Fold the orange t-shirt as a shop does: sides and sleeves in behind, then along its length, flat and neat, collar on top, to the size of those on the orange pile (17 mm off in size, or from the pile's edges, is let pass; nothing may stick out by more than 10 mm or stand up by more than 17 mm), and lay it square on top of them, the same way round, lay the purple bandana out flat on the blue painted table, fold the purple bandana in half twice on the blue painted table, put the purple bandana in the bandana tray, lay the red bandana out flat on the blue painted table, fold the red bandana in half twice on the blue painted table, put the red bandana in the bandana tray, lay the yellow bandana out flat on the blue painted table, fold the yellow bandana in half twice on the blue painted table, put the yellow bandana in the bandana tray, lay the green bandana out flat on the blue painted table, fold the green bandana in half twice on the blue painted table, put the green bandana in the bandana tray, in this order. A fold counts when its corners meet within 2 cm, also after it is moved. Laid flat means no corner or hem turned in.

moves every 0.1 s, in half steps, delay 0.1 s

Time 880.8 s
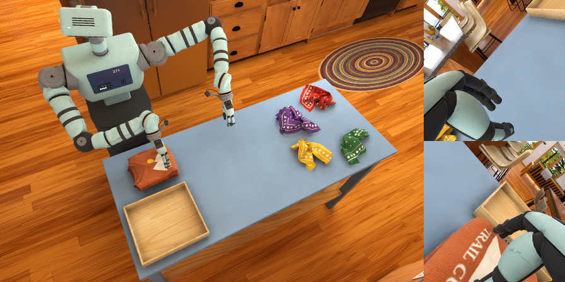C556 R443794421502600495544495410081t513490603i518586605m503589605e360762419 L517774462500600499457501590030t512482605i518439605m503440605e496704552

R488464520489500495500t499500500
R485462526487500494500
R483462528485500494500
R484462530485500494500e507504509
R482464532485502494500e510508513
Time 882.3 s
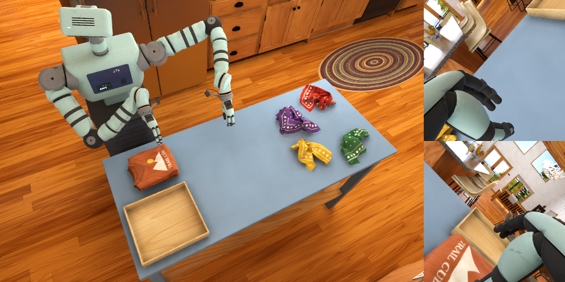C556 R435774436516593467540463416081t512490603i518588605m503589605e363774432 L517774462500600499457501590030t512482605i518439605m503440605e497705552

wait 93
Rt500505501i500498500m500497500 L496496500t500502500i500499500m500499500
R496498500498498500500t500513502i500492501m500492501 L492498499500502500500t500507500i500494500m500493500
R492500501498494502500t500517501i500488500m500487500 L487498496500506500500t500513500i500488500m500488500
R490500501500492502500m500488500 L485498494500508500500t500514500i500487500m500486500
R490500501500490502500t500504500i500496498m500488500 L481498492500510500500
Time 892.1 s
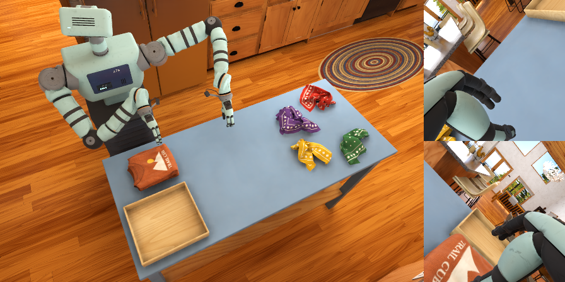C556 R435775436516593467542463417069t512500605i518580607m503582605e362773430 L516774461500600499459500591040t512487605i518434605m503434606e497705552

R490500501499488504500t500503500i500500499m500495500 L477498491500512500500
R488502501499484506500i500496500m500496500 L472500487500514500500
R486502500501482506500i500495500m500498500 L470500486500516498500i500499500
R486502500501480506500 L468500486500518498500
R484502500499480506500 L464500484500520500500
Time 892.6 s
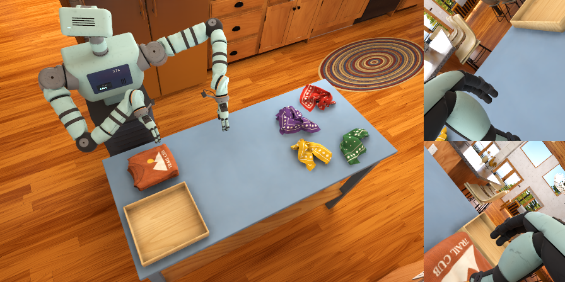C556 R432776436517593468554464424052t512507604i518572605m503572605e359767422 L510775458500600500470500595060t512497605i518425605m503424605e498706550

R482504500499478506500 L462502483500522500500
R482506500501476506500 L459502481500522500500
R482504500501474508500 L457502481500524500500
R482504500499472508500 L455502479500524502500
R482506500499472508500 L453504478500526500500
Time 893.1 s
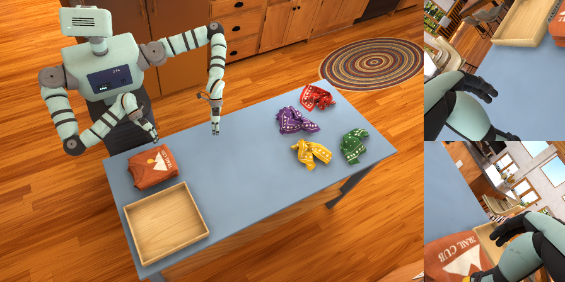C556 R428778436517594471572468438050t512508604i518571605m503571605e351759412 L500776453501600500491500600060t512497605i518424605m503424605e500709546

R480506500499472508500 L453504478500526500500
R480506500499470508500 L453502478500526500500
R480506500501470508500 L451502478500528500500
R478506499501470508500 L451504476500530500500
R478506499499470508500 L451504476500528500500
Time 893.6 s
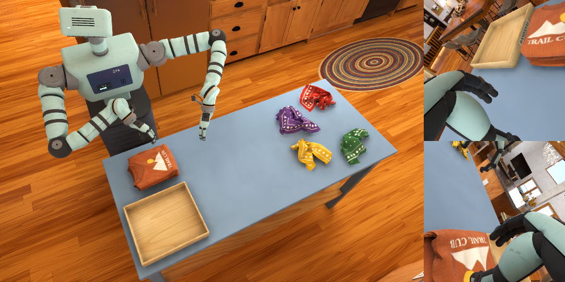C556 R424781436517595475588474461050t512508604i518571605m503571605e341752405 L488778447500600500516500599060t512497605i518424605m503424605e502714539

R480506500499470510500 L449504476500528500500
R480506500499470510500 L449504476500528500500
R480506500499470508500 L451502476500528502500
R480508500499470508500 L451502478500528502500
R480508500499470508500 L451504478500528500500e503516457
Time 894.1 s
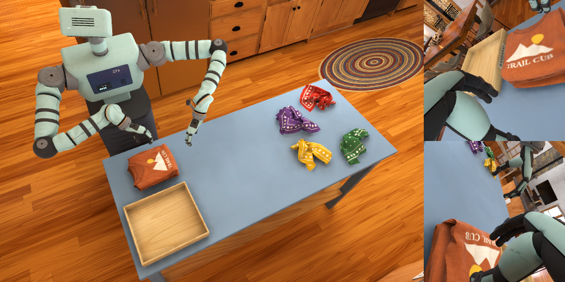C556 R419783436516596479598482489050t512508604i518571605m503571605e330746402 L474780440500600500543499590060t512497605i518424605m503424605e504720528

R480506500499472508500 L453504478498528500500
R480504499499472508500 L455502477500526500500
R482504500499472508500 L455500479500524500500
R482506500501474508500 L455502481500524500500
R484506500499476508500 L459502481500522500500
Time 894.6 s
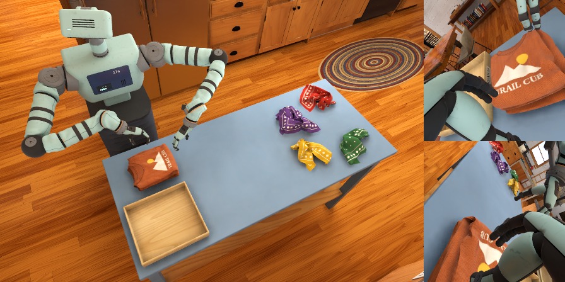C556 R414786436514597481598489517050t512508604i518571605m503571605e323740400 L462782433500600500564500576060t512497605i518424605m503424605e504725516

R486504502499478508500 L464502482500522500500
R486504502499478506500 L466502484500520500500
R486504502501480506500 L466502486498518500500
R486504502501482506500 L470502488498516500500
R488502501499484504500 L472500489500514500500
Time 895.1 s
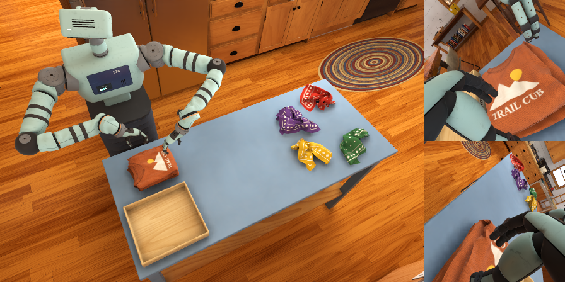C556 R410788436511598484593496537050t512508604i518571605m503571605e320735399 L452783428500600500579500562060t512497605i518424605m503424605e502730506

R490500501499486504500e498480500 L477500491500514500500
R492500501500488504500 L481500492500510500500
R494500503500490504500 L483498494500508500500
R494502503 L489500495500506500500
R496498500500498500500 L494498499
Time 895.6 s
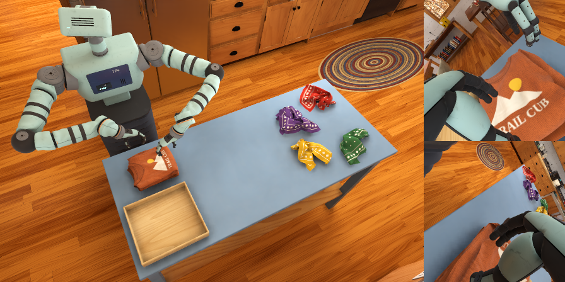C556 R408789436509598485587500549050t512508604i518571605m503571605e320731399 L447784425500600501585500552060t512497605i518424605m503424605e500731500

R498498500500498500500
hold
hold
R499498504t500497500i500503500m500503500 L496498499
R503500508502498502500 L491500493
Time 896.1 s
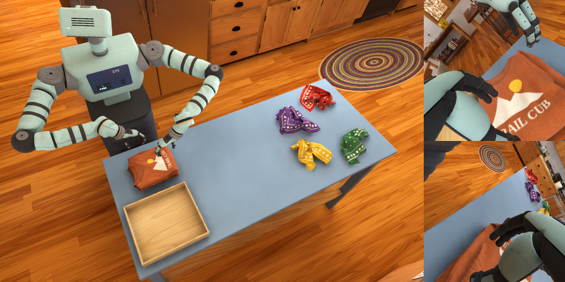C556 R408789436509598485586500550050t512508604i518571605m503571605e320731399 L446784425500600501586500551060t512497605i518424605m503424605e500732499

R507502509504498503500 L484502488
R510504513506498503500 L482504484
R510506515509498505500 L477506479498502500500
R512508517509496505500 L473508475
R514510516509496505500 L471510475
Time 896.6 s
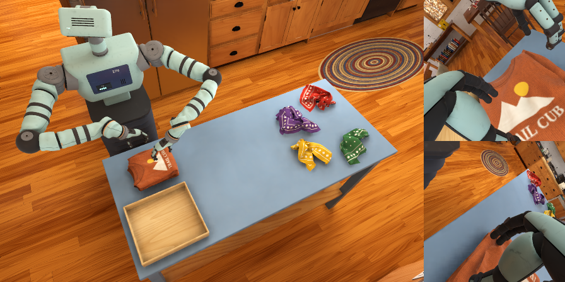C556 R410791439505599491585500552056t512505604i518573605m503573605e324731399 L441786420500600500586500551060t512497605i518424605m503424605e497734494

R512510519509496505500 L471510475
R512512517509498505500 L470512473
R510512513509498505500 L473512475
R507512509506498503500 L475514479
R503514508 L480514482
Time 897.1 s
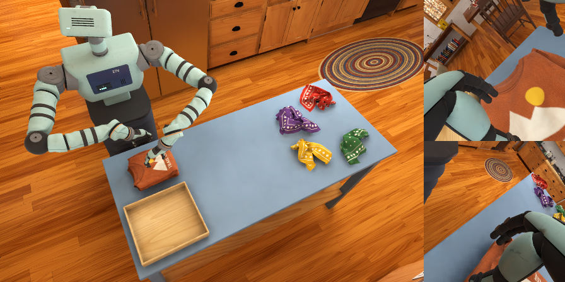C556 R414795443500600499584500555056t512505604i518573605m503573605e330734399 L434790412500600500586500551060t512497605i518424605m503424605e492737485

R501516506 L484514488
R498516502500500500500 L489514493
R498520502 L496516499
R498524502 L496520500
R498524502 L498524502
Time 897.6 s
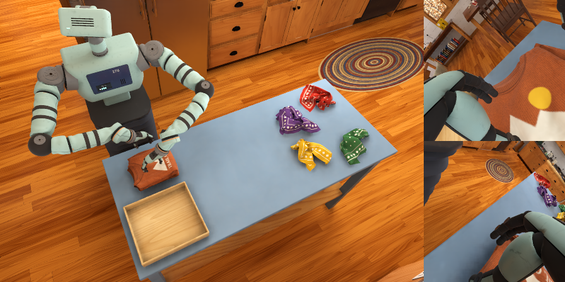C556 R414801443500600500583500555056t512505604i518573605m503573605e331738400 L431795410500600500586500551060t512497605i518424605m503424605e489741481

R498524502 L500526502
R500522502 L498526502
R500518502 L498522502
R498514500 L498516502
R498508500 L498510502
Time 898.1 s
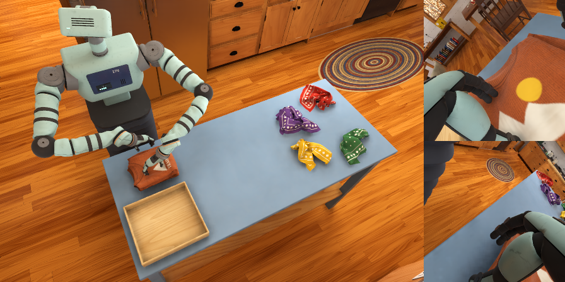C556 R414807443500600500583500555056t512505604i518573605m503573605e332743401 L431803410500600500586500551060t512497605i518424605m503424605e488745482

L500504500
R498498502
hold
Lt500499500
hold
Lt500499500
hold
L498502502m500500499
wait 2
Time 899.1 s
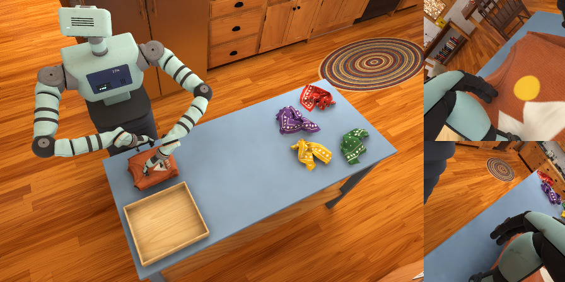C556 R414808443500600500583500555056t512505604i518573605m503573605e332744401 L431804409500600500586500551060t513497604i518425605m503424605e487746481

R500498500
R500498498
R501496496 Lm501500501
R503496494
R503498494
R503498494
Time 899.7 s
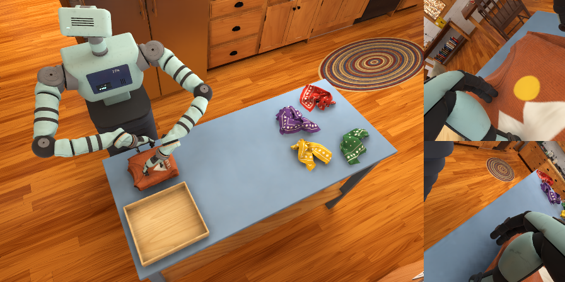C556 R415808442500600500583500555056t512505604i518573605m503573605e332744401 L431804409500600500586500551060t513497604i518425605m504424605e487746481

R505496491 Lt500498500
R505496489
R503498492 Lm499500500
R503498492
R503496492
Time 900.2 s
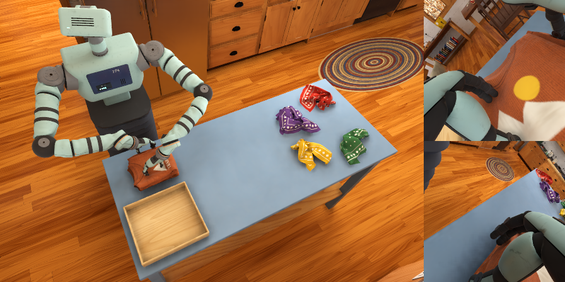C556 R416808439500600500583500555056t512505604i518573605m503573605e332744401 L431804409500600500586500551060t513497604i518425605m504424605e487746481

R503496494500498500500 Lt499498501
R501498496 Li499499500
R500498498
hold
Lt499500500i500501500
Lt500496500i500504500m500502500
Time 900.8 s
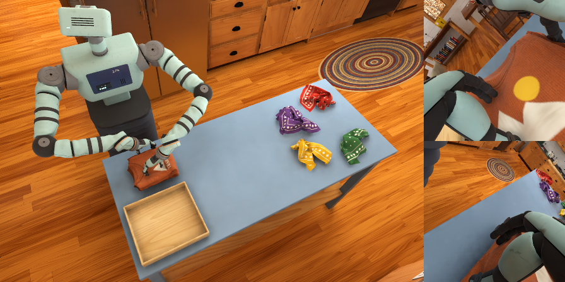C556 R417808438500600500583500556056t512505604i518573605m504574605e332743401 L431804410500600500586500551060t512497605i517425605m503424605e487746481

R500498500 Lt501491500i500507500m500504500
Rm499500500 Lt501488500i500508500m500504500
Lt501490500m500504500
Lt500493500i500503500
Lt500496500m500503500
Lt500497500
Lt500498500
hold
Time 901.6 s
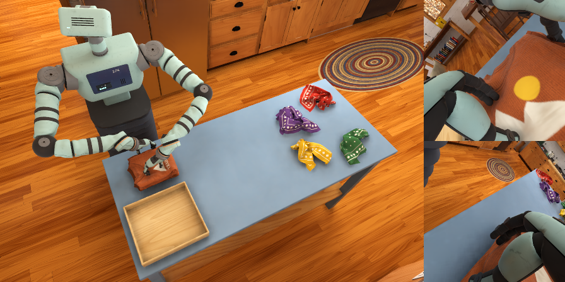C556 R417808438500600500583500556056t513505604i518573605m504573605e333743401 L431804409500600500586500551050t513494605i517431605m503430605e487746481

Lt500498500i501500500
Rm498501500 Lt500498500
Lt500499500i500499500
hold
hold
hold
hold
hold
hold
Rm499500500
Lt500499500
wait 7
R498498502
R497496504500502500500
R495496509
R494496513m501500500
R492494515
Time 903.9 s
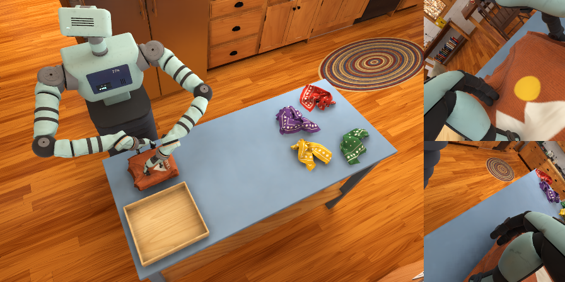C556 R416808439500600500583500555056t513505604i518573605m502574605e332743401 L431804409500600500586500551051t513494605i517431605m503430605e487746481

R492494513
R493494509 L500498502
R495492509502502502500 L500494502
R497488504 L498486502
R496484500500500500500 L498480502
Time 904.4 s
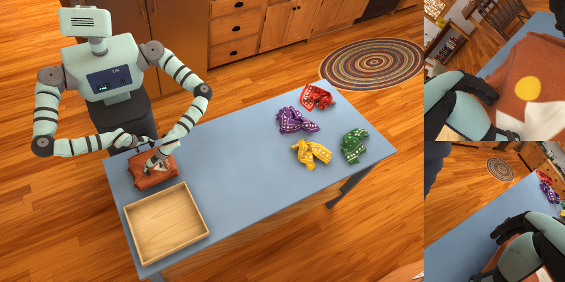C556 R415806442500600500584500555056t513505604i518573605m504574605e332743401 L431803409500600500586500551051t513494605i517430605m503430605e487746481

R494478499 L500476502
R492474499 L498472502
R492470497 L496472502t500501500i500496500m500496500
R494466497 L498474502t500504500i500494500m500494500
R494466497 L503476506
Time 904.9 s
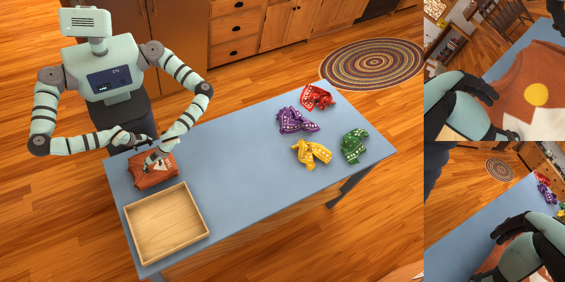C556 R413801441500600500584500555056t513505604i518573605m504574605e330738400 L431797409500600500586500551051t513494605i517430605m503430605e489742482

R493468495 L507478511t500503500
R494470497 L513478521
R494474499 L517476526
R494480501 L520474530e519478524
R496486500 L522474534
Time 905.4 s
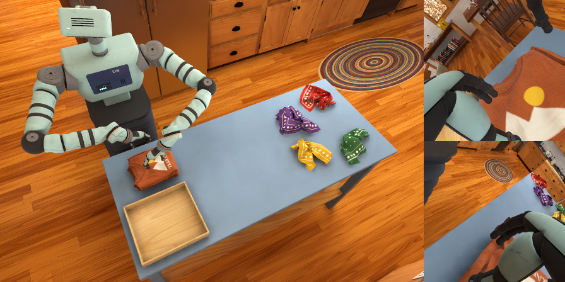C556 R412793439500600500584500555056t513505604i518573605m504574605e328733399 L434792413500600500586500551060t513497605i517425605m503425605e492739485

L525478535
L525480535
L522480532
L519484526
L513488521
